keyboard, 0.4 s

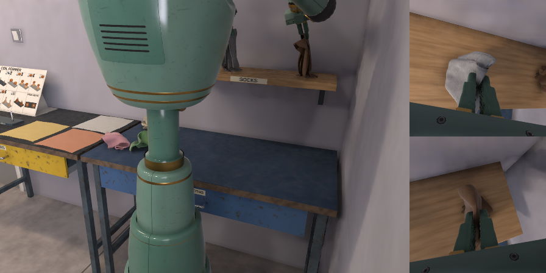R 415 73 1348, 40 88 27, 86 -25 -43, 8. L 115 71 1460, 41 86 30, 86 -25 -44, 7. Base. Camera 1390, 1 36 93, 100 -2 0

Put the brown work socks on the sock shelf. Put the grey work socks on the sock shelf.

R> a32 f36 w13 k1 e2 l3 x1 L> a32 f35 w14 k1 e2 l3
